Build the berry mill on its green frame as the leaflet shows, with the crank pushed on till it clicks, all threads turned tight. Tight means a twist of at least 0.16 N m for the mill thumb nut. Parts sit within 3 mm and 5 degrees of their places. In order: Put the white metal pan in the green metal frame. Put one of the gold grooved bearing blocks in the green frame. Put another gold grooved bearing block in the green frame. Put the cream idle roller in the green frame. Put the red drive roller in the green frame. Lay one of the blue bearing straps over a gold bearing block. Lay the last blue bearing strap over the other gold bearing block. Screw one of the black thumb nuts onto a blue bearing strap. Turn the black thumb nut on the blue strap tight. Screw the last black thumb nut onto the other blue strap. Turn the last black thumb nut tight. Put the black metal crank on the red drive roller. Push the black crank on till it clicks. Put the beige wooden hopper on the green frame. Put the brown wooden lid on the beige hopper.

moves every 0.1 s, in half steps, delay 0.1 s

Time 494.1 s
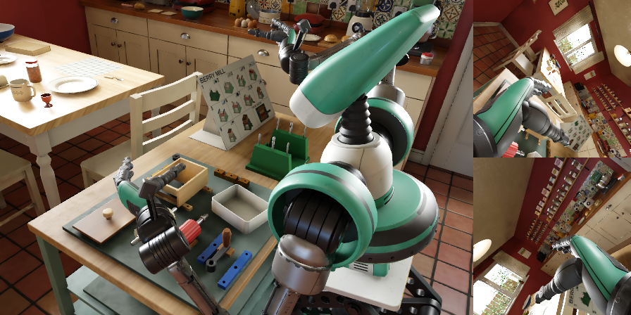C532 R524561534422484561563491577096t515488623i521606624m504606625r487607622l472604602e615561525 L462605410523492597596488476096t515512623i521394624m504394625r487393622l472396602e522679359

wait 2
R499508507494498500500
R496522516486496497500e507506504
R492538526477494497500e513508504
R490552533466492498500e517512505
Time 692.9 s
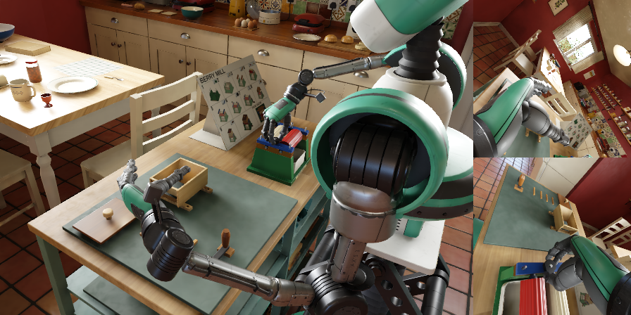C532 R541648523500600500415500448020t514528624i524563625m505563625r490542556l478541551e640574532 L465605407523492597596488476096t515512623i521394624m504394625r487393622l472396602e554644365

hold
R506500503501496499500t503518495i498487496m501488495
R506500503501494499500t501506499i499495499m501496499
R507502501503492500500t500499500i500501500m500501500
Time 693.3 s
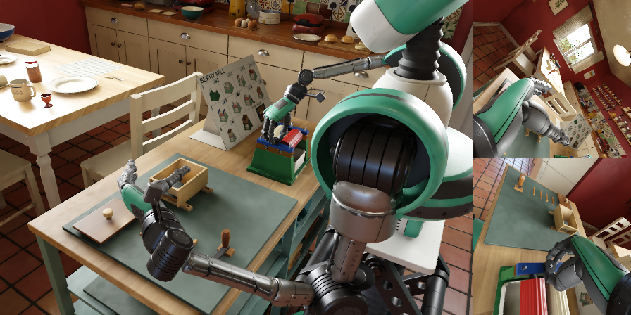C532 R541648523500600500415500448021t514528624i524564626m505563626r490543556l478542550e640574532 L465605407523492597596488476096t515512623i521394624m504394625r487393622l472396602e554644365

R506502500503482500500t500499500
R506502500501448499500t500498499i500501499m499501499e465496513
R503502500500410497500t500497499i500501499m500501499
R503500500501390499500t500494500i500505499m500505499r500499501l500499501
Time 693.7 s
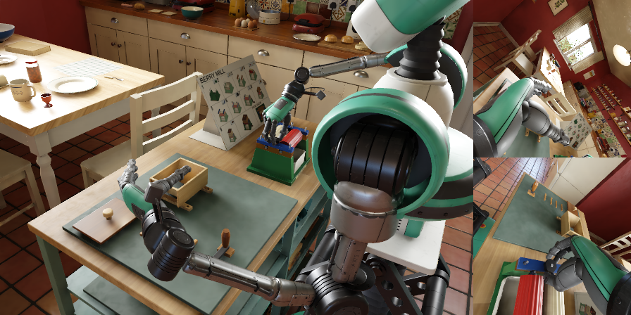C532 R542648524500600500430501429026t514526623i524567626m504567626r490543556l478542550e637574534 L465605407523492597596488476096t515512623i521394624m504394625r487393622l472396602e554644365

R501500499501386499500t500492501i499509500m501509499r500499502l500499503
R500500497500388497500t501495501m502509499r500498506l501497504e397502511
R500498497500388497500i499504500m502505500r500499504l501498505
R499498499500388497500m501500500r500497504
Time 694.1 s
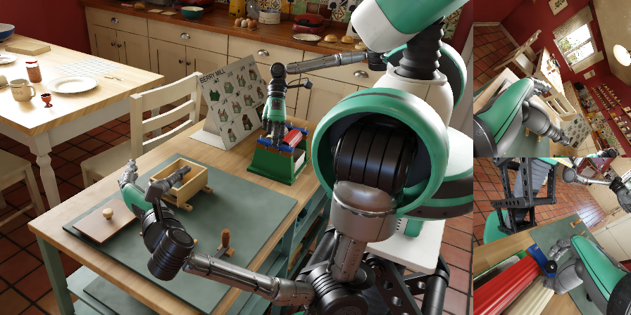C532 R542649523500600501502501400042t516519624i524576625m505576625r490541560l478539554e618575537 L465605407523492597596488476096t515512623i521394624m504394625r487393622l472396602e554644365

R499502499500388497500i500499500r500498503e412498492
R497502500500388497500t498499500r500499503l500500502
R499502501501388499500t497497501r500500502
R499500501501388499500r500500502l500500502e445490488
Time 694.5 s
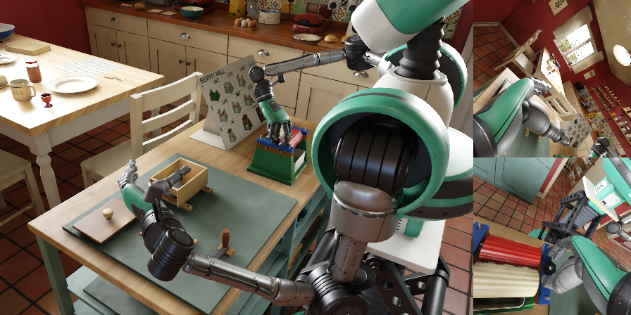C532 R542649523500600500573500432041t516519624i523575625m506575625r490539564l479539557e600575536 L465605407523492597596488476096t515512623i521394624m504394625r487393622l472396602e555644365

R500498500501388499500r500501502
R499498499501388499500t500501500l500500502
R501500501503398497500
R503500506504436499500
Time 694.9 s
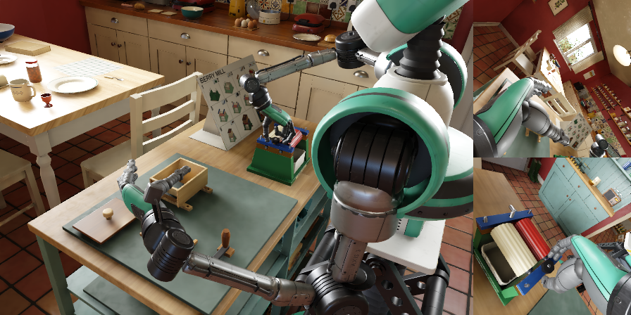C532 R542648523500600500600500505040t514518625i522572625m506575625r490540566l478539559e592573534 L465605407523492597596488476096t515512623i521394624m504394625r487393622l472396602e555644365

Ri502504501
R501502504501496501500
Ri502504501
Ri501505501
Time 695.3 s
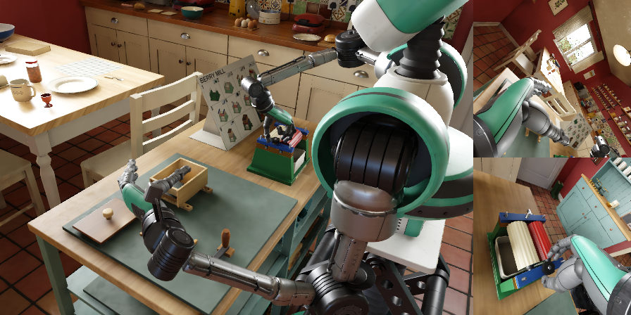C532 R542648524501600501597499524040t515519625i524573625m506575625r490540566l478539560e592572534 L465605407523492597596488476096t515512623i521394624m504394625r487393622l472396602e555644365

Rt500504500i500499500m500498500
Rt500506500i500495500m500496500
R500502500499502501500i500494500
Rt500505500i499494500m500496501e496490499
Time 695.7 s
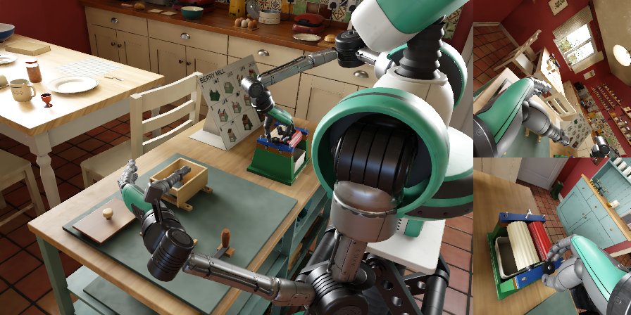C532 R542648524501600501597499524034t515522625i524570626m506572625r490540566l478539560e592572534 L465605407523492597596488476096t515512623i521394624m504394625r487393622l472396602e555644365

R500500500500504500500t501500500i499494500m500496501
R500500500t500499500i500494500m500495500
R501502499500506500500i500494500m500494500
R500500500500510500500i500494500m500494500
